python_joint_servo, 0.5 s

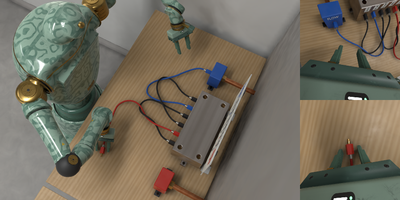R joints 96 35 -123 130 -159 116 131, 355 -238 836, 17 -45 -88, -92 -38 1, 44. L joints 108 83 -101 120 -112 65 -10, 484 345 991, 46 -27 -85, -50 -86 0, 44. Torso joints 297. Base. Camera 708 -504 2415, -16 35 -92, 88 47 2
right.servo_j([1.674, 0.617, -2.145, 2.274, -2.783, 2.027, 2.282])
right.gripper.move(0.044)
left.servo_j([1.883, 1.457, -1.769, 2.091, -1.948, 1.136, -0.182])
left.gripper.move(0.044)
torso.move(0.297)
base.move(0.000, 0.000, 0.000)

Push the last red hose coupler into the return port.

right.servo_j([1.679, 0.623, -2.146, 2.276, -2.786, 2.020, 2.273])
right.gripper.move(0.000)
left.servo_j([1.884, 1.456, -1.769, 2.091, -1.949, 1.137, -0.181])
